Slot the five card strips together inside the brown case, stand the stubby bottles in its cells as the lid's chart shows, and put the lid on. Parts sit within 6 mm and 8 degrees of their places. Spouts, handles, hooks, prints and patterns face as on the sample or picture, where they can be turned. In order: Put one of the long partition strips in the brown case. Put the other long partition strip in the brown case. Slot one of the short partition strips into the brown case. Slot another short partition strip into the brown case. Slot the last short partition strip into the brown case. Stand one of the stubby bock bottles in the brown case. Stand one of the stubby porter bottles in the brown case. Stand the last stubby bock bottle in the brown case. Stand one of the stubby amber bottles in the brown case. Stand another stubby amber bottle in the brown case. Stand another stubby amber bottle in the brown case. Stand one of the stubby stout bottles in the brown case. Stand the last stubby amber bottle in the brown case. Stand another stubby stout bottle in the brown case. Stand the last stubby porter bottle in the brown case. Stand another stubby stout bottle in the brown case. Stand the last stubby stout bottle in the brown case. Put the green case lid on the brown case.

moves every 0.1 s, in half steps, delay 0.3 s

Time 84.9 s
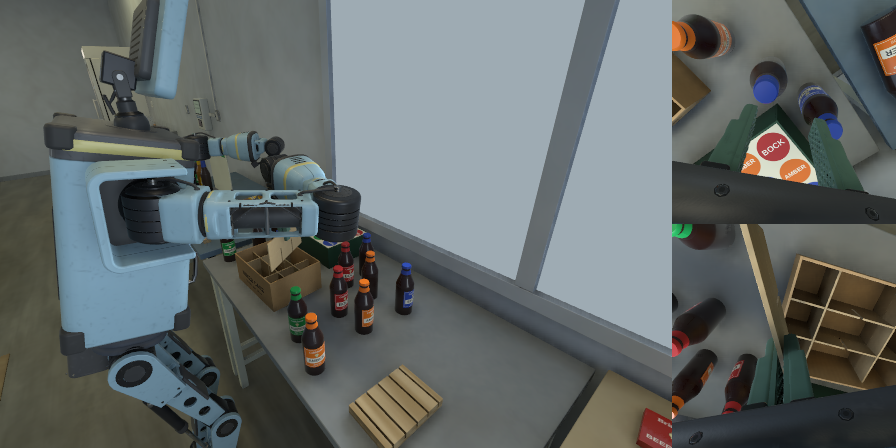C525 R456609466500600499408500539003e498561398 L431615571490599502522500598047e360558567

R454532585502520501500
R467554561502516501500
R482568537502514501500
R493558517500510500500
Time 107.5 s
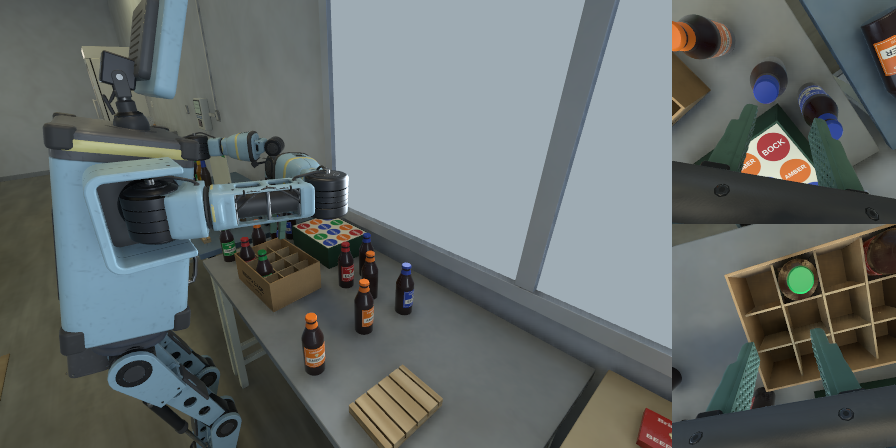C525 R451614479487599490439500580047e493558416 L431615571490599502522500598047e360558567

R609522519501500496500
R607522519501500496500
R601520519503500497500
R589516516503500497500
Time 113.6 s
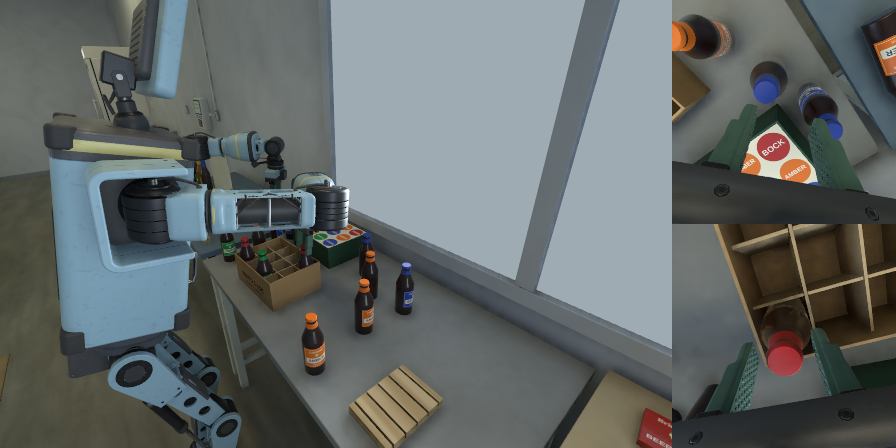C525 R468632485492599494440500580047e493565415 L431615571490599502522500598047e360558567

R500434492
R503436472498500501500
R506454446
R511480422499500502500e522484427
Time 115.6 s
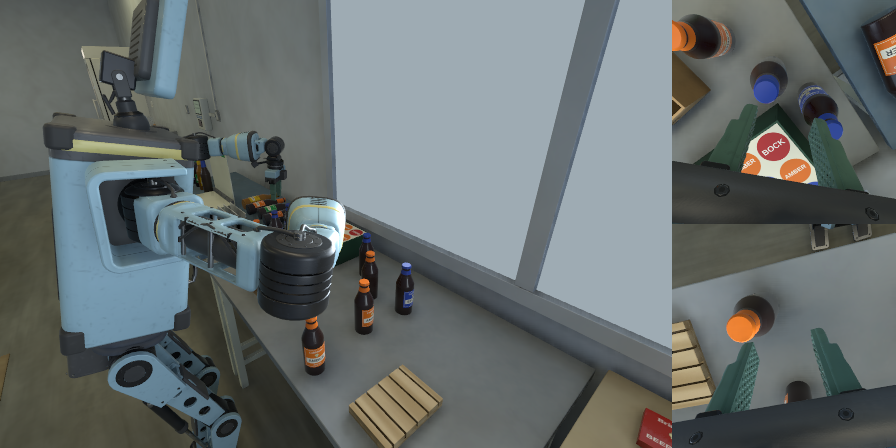C525 R478622407485598490440499580047e483557337 L431615570490599502522500598047e360558567

hold
R500500500
hold
R500502500
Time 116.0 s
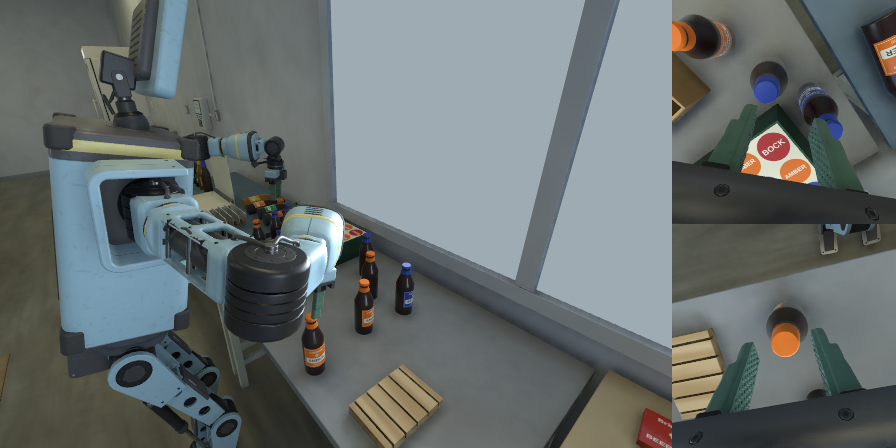C525 R480623398485598489440500580047e477556329 L431615571490599502522500598047e360558567

R500508500
R500518500
R499530502
R499538502
R502532501
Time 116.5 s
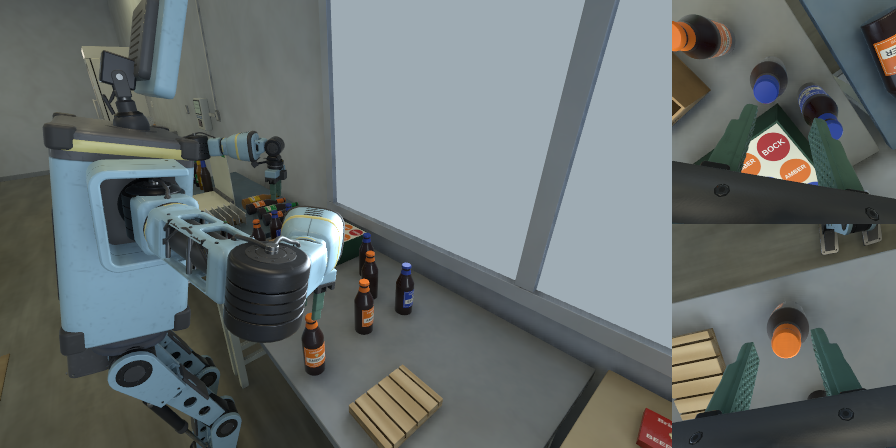C525 R480624398485598489440500580047e477556329 L431615571490599502522500598047e360558567

R502522501
R500512500
hold
hold
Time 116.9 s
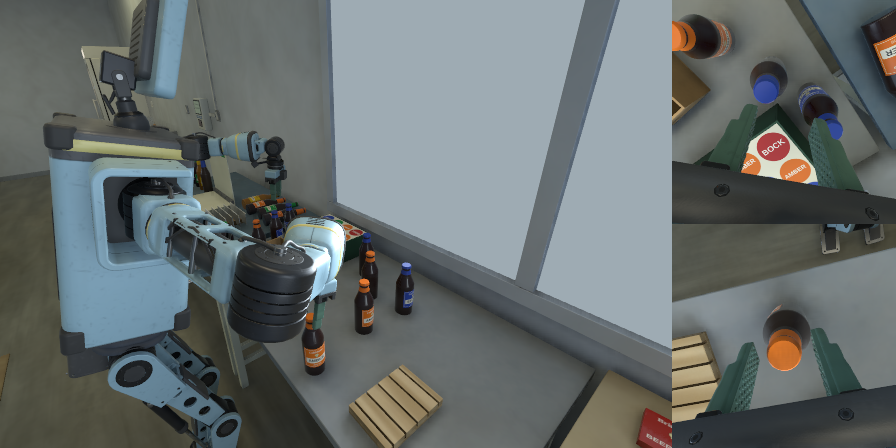C525 R480631398485598489440500580047e478558330 L431615571490599502522500598047e360558567

R500498500500498500460
R500500500500500500460
R500500500500500500460
R500500500500500500471
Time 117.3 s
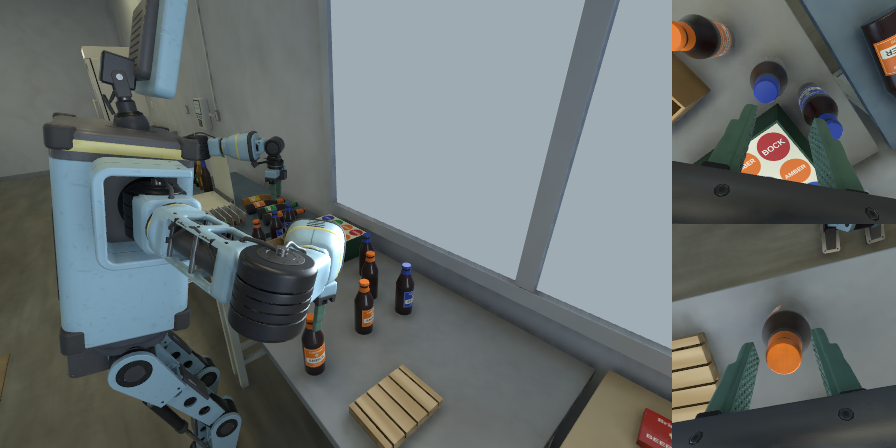C525 R480632398485598489440500580047e479558331 L431615571490599502522500598047e360558567

R500498500
R500486500
R499470502
R498442506
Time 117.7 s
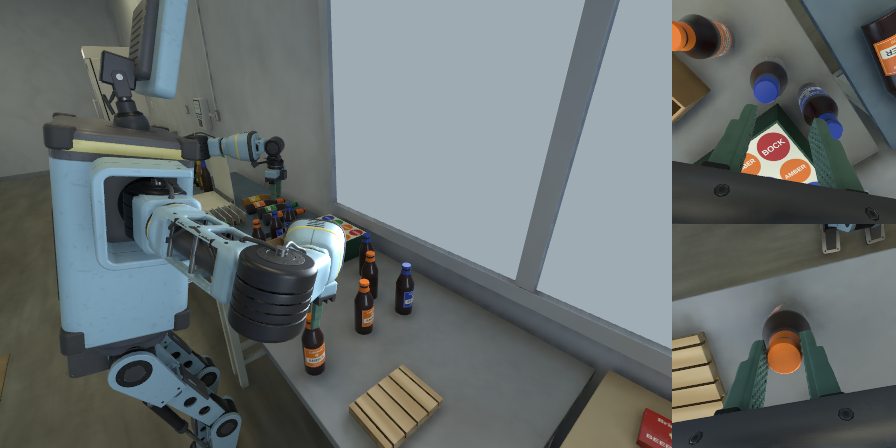C525 R480632398485598489439500580029e479558331 L431615571490599502522500598047e360558567

R495416511
R485402525
R475402539e524476527
R466410555
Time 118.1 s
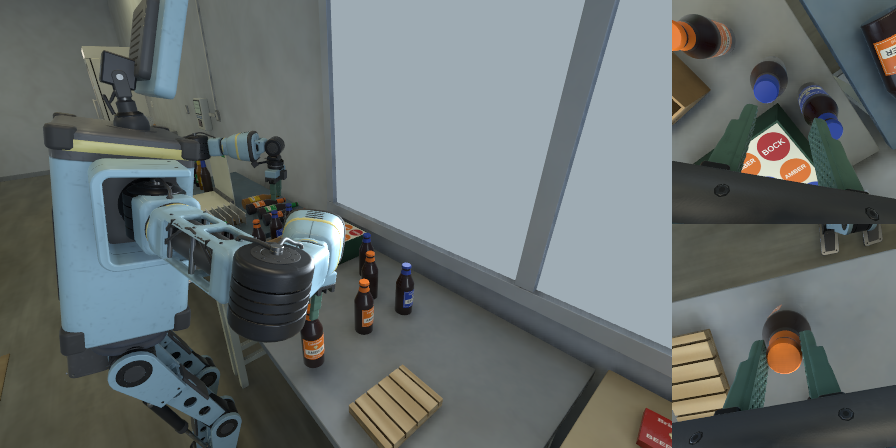C525 R479623399485598488439500580029e478557330 L431615570490599502522500598047e360558567

R461420566
R454434577
R451442582
R448452585e546466606
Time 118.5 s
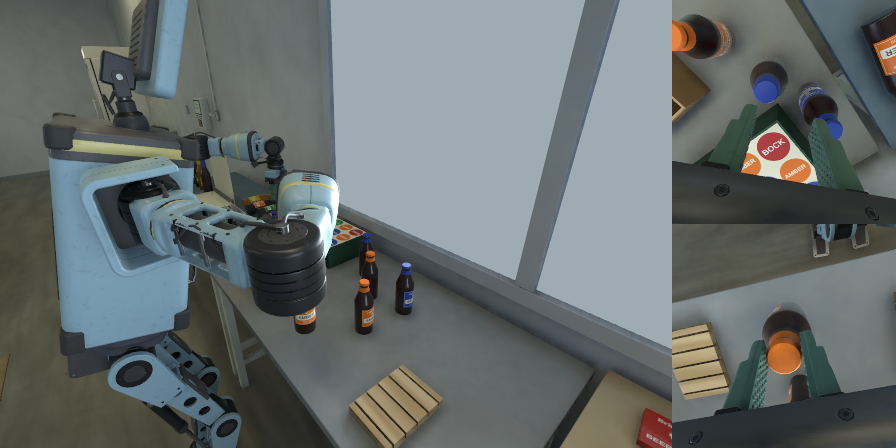C525 R473603408485598488439500579029e483552336 L431615570490599502522500598047e360558567

R445458589e538460612
R444462591
R444464591
R444468591502502501500
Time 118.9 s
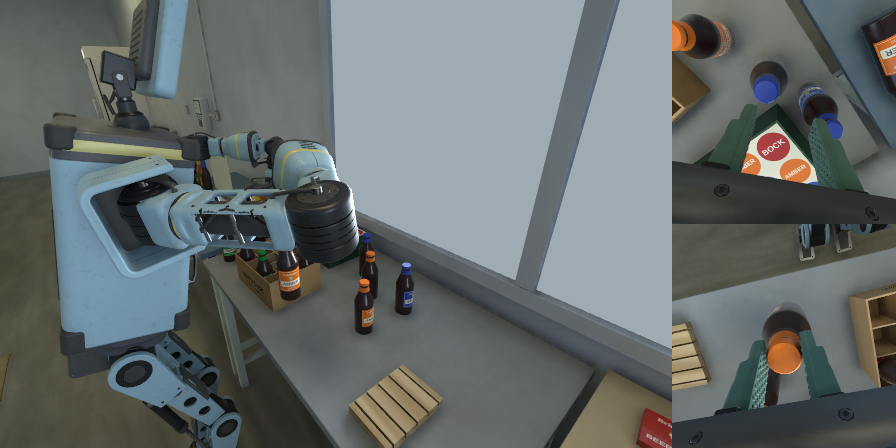C525 R462592426485598488439501579029e494546356 L431615571490599502522500598047e360558567

R444466593
R442466590502500501500e488464615
R442468590e478464610
R444472593e471472608
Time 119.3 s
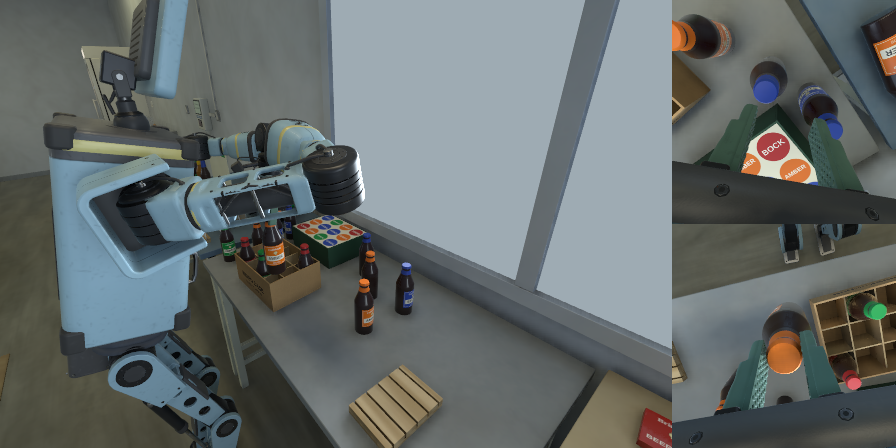C525 R450585445485598488440500580029e498539383 L431615571490599502522500598047e360558567

R444476593e463476606
R444492593e458486601
R444508591e455496596
R449536581e456512585
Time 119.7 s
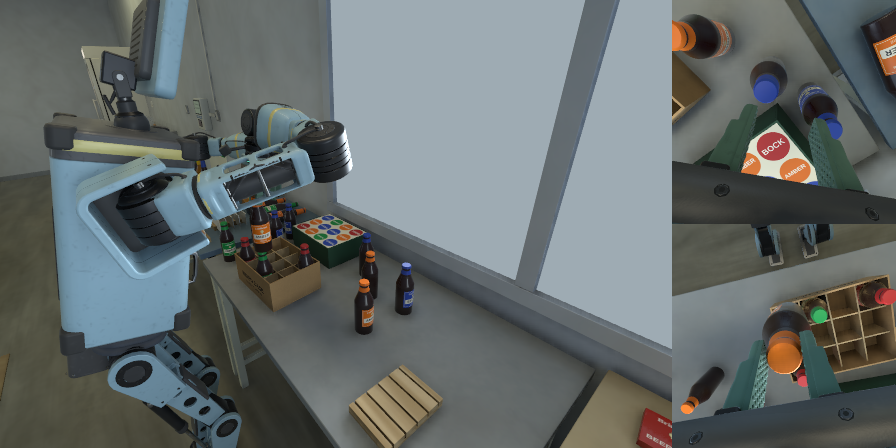C525 R438578465485598488439500580029e493532407 L431615571490599502522500598047e360558567

R456564569e464530573
R473576547e476540550
R487582525e490544528
R495564509e498534514
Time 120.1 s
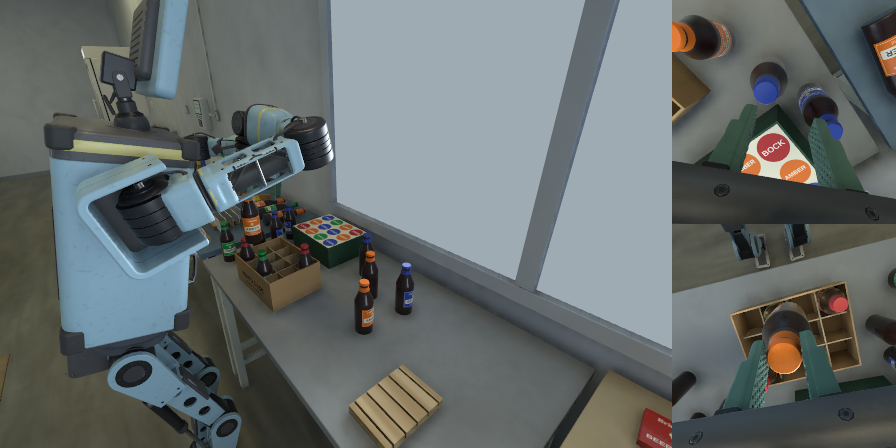C525 R426583484485598488440500580029e484532428 L431615571490599502522500598047e360558567

R499542502e500522506
R502516501
R500502500
hold
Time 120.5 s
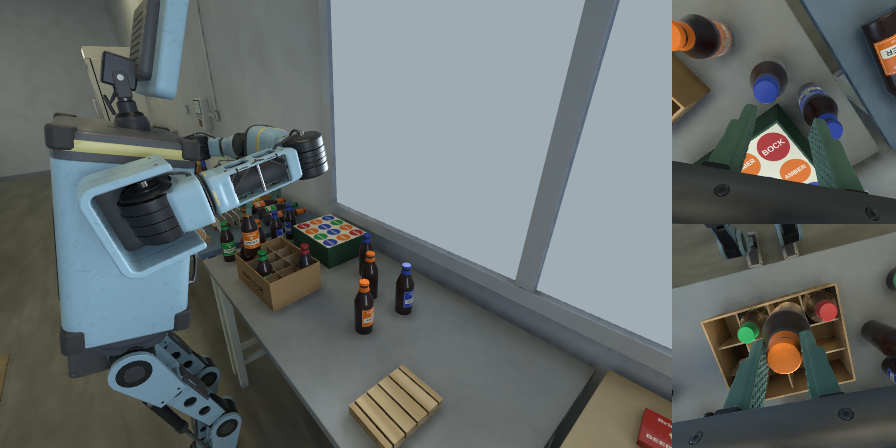C525 R422598489485598488440500580029e481540436 L431615570490599502522500598047e360558567

hold
R503508497
R503522495
R502536494
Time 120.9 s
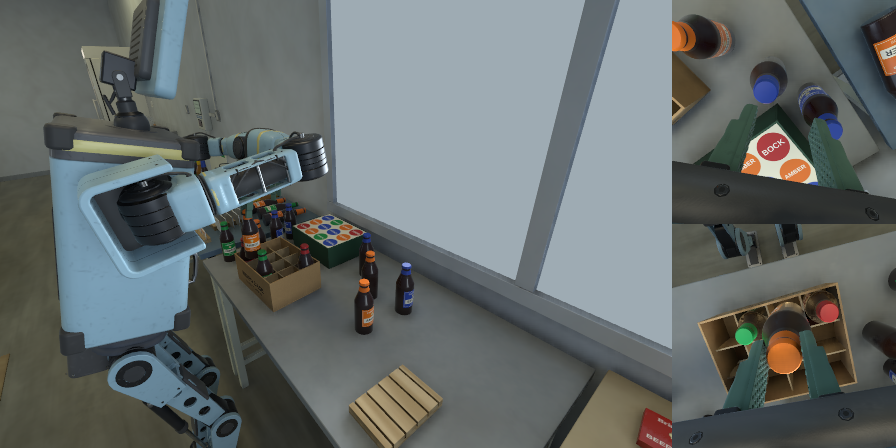C525 R422600489485598489440500580029e481541436 L431615571490599502522500598047e360558567

R501542496
R501548498
R501554498
R500566500
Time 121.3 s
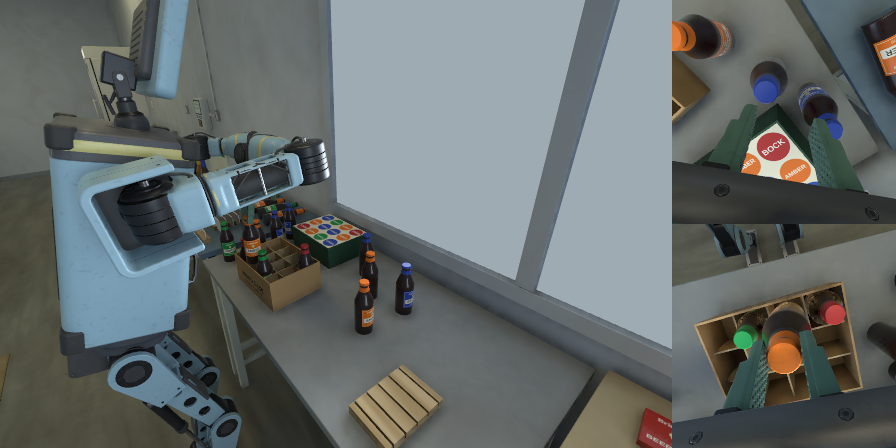C525 R423606488485598489440500580029e481544436 L431615571490599502522500598047e360558567

R500576500e496538507
R500570500e494534507
R500556500e495530505
R500538500500498500500e497522503
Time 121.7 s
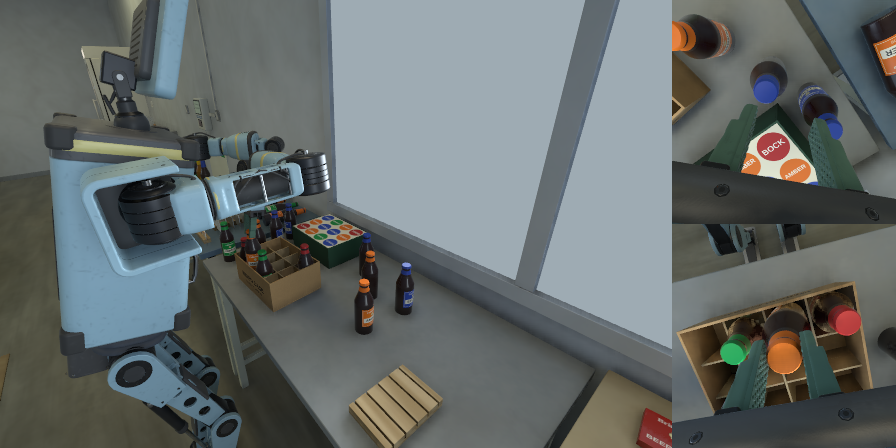C525 R423619488485598489440500580029e481551437 L431615571490599502522500598047e360558567

R499528498500498500518e497514503
R500512500
hold
hold
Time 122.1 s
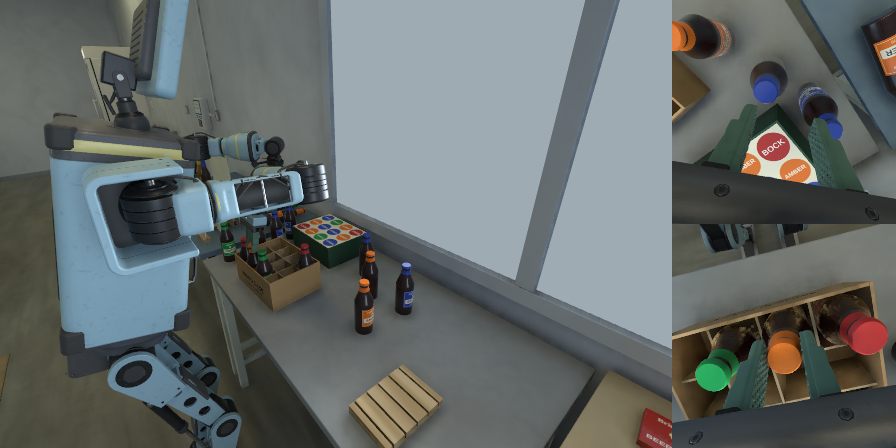C525 R423631488485598489439500579029e480558438 L431615571490599502522500598047e360558567

hold
hold
R500486500
R500470500
R502444499
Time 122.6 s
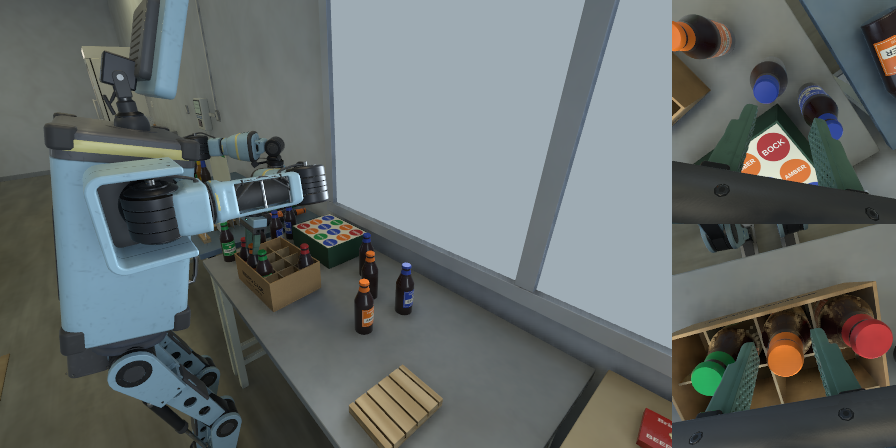C525 R423632488485598488439500579047e480559438 L431615571490599502522500598047e360558567

R508424494
R530430481
R555450465501502498500
R577478453
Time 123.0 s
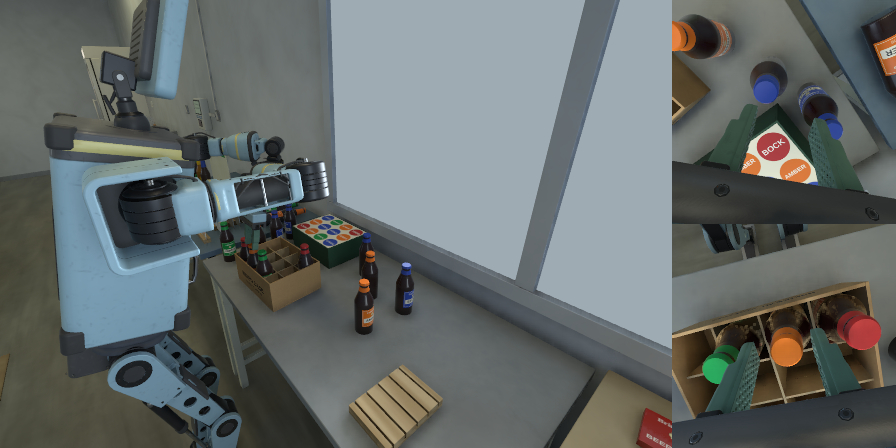C525 R423625488485598489439500579047e481555437 L431615571490599502522500598047e360558567

R589500445501500498500e545490417
R595512441e541494410
R595510441501498498500
R595510441501500496500
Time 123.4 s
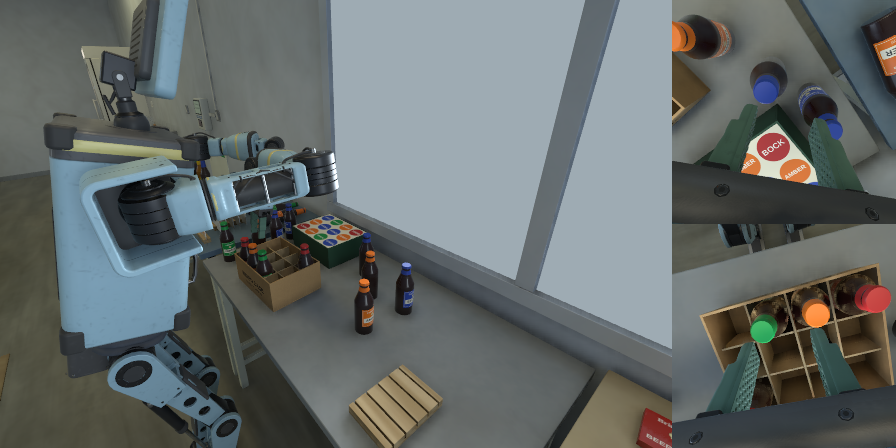C525 R434614481486598490440500580047e488549426 L431615571490599502522500598047e360558567

R595512441501500496500
R594510443
R594510443501500498500
R595512441501500496500e506498417
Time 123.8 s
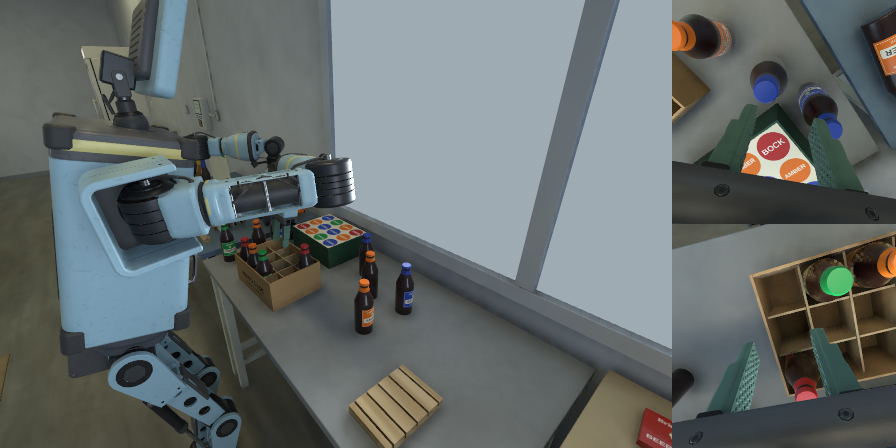C525 R454617469487599490439500580047e496549406 L431615571490599502522500598047e360558567

R595512441e503498422
R594510443501500498500e498502425
R594510443501500498500e494504432
R595510441501500496500e491502440
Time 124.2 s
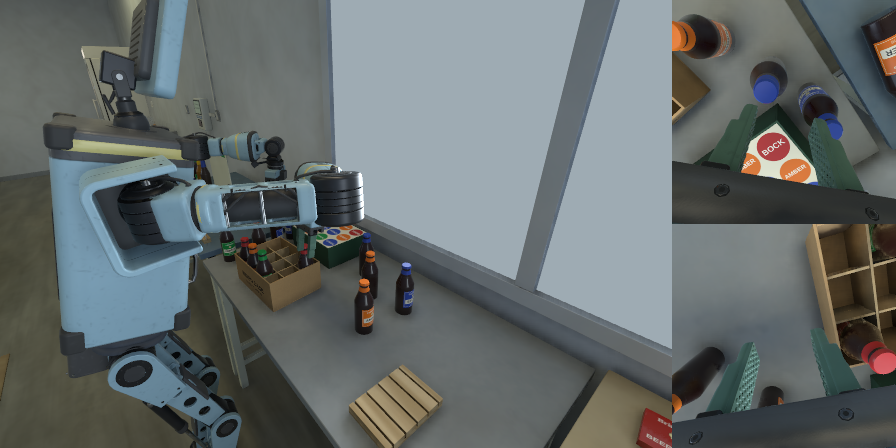C525 R475619456489599492439500579047e499550387 L431615571490599502522500598047e360558567

R593512440
R587510447
R577508453501500498500
R557506466
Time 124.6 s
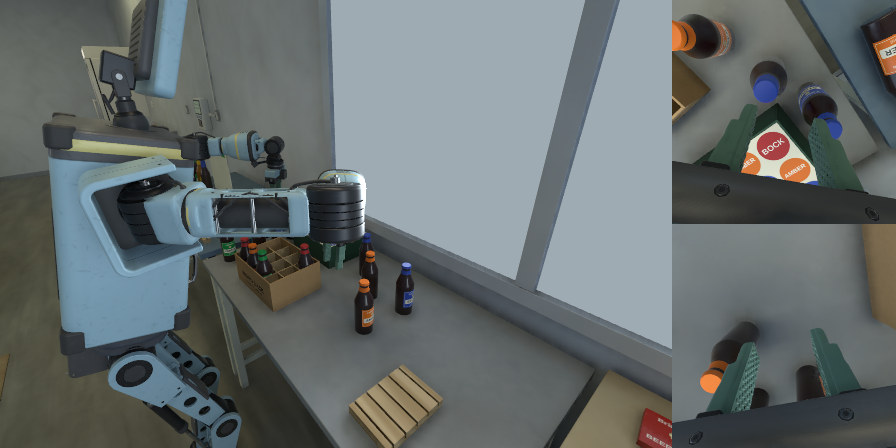C525 R496621444490599493439500579047e498550372 L431615571490599502522500598047e360558567

R535504478
R515502492
R505500497
hold
